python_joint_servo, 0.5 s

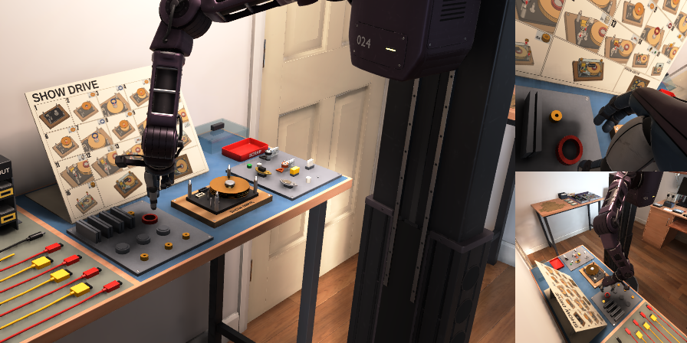R joints 65 50 -130 81 -114 67 -7, 327 -405 62, 0 -1 -100, -51 -86 1, 42, tips 12 12 104, 20 66 105, 5 67 105, -8 34 55, -18 33 50. Torso joints 915. Base. Camera 1024 763 754, -59 -69 -41, -78 63 6
arm.servo_j([1.141, 0.871, -2.273, 1.416, -1.996, 1.176, -0.117])
arm.gripper.move(0.042)
arm.move_thumb(0.012, 0.012, 0.104)
arm.move_index(0.020, 0.066, 0.105)
arm.move_middle(0.005, 0.067, 0.105)
arm.move_ring(-0.008, 0.034, 0.055)
arm.move_little(-0.018, 0.033, 0.050)
torso.move(0.915)
base.move(0.000, 0.000, 0.000)

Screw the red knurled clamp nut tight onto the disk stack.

arm.servo_j([1.035, 0.810, -2.199, 1.257, -1.992, 1.137, -0.184])
arm.gripper.move(0.041)
arm.move_thumb(0.013, 0.012, 0.104)
torso.move(0.914)
